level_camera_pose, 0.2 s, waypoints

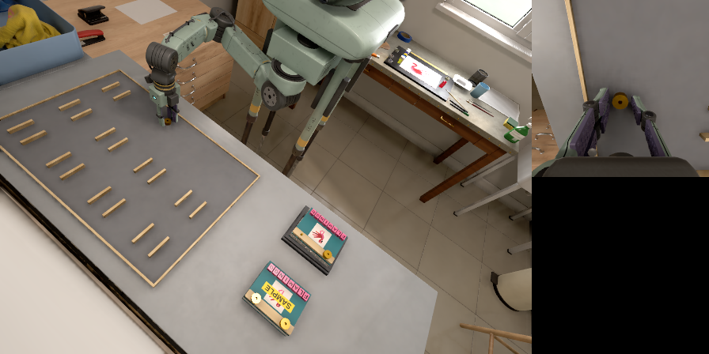R -174 745 705, 1 100 0, -62 1 -79, 36. Base. Camera 1554, 21 80 55, 97 -26 0
R457686426501600500438501421036 B500500500

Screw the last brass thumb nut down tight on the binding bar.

R457686426500600500437500422000
